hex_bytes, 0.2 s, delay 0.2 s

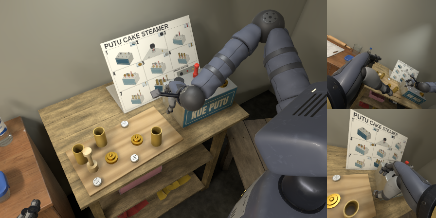R 30 704 659, -23 96 18, -1 -19 98, 57, tips 15 11 124, 24 83 125, 6 83 126, -10 40 66, -22 39 59. L -161 459 147, 37 32 87, 89 16 -43, 96, tips 15 12 123, 21 -106 124, 4 -106 125, -13 -107 122, -28 -104 102. Camera 859, 1 75 66, 100 -2 0

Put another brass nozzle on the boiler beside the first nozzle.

91577587284B804651666800800800800800800800800800800800800800800800800800800800800800000800800800800800800800800800800800800800800800
